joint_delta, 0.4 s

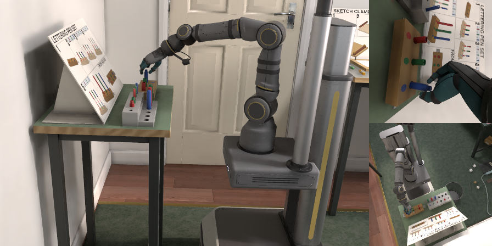R joints 29 -9 5 111 33 31 -91, 490 -139 72, 38 -48 -79, 82 57 5, 14, tips 13 21 105, 13 58 105, 5 37 59. Torso joints 266. Base. Camera 371 1404 472, -2 -93 -37, -100 1 4

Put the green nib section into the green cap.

R547468596474429527620499t500500500i500499500m500499503
